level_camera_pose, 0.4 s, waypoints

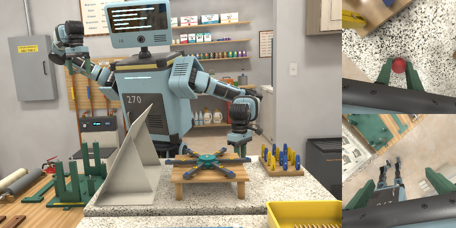R -450 19 1374, 0 100 0, -87 0 50, 110. L 271 425 1135, 1 100 1, -77 1 -64, 29. Base. Camera 1336, -1 18 98, 100 6 0
R388505594500600500413500550110 L568606534501600501423501436029 B500500500

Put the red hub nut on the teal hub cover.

R388505593500600500413500550110 L568594534500600500423501436000
